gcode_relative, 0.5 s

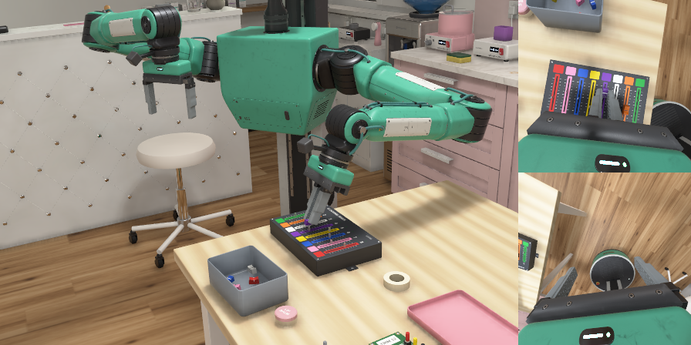R 578 -1 1047, 0 0 -100, 0 -100 0, 110. L 636 397 866, 35 -25 -90, -58 -82 -1, 10. Camera 1659 914 1414, -79 -50 -36, -51 86 -6

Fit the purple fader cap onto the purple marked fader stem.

T1 G91 G1 X0.0 Y-0.2 Z0.0
T2 G91 G1 X0.6 Y-0.7 Z-8.2 A0.0 B0.0 C0.0 S0.0
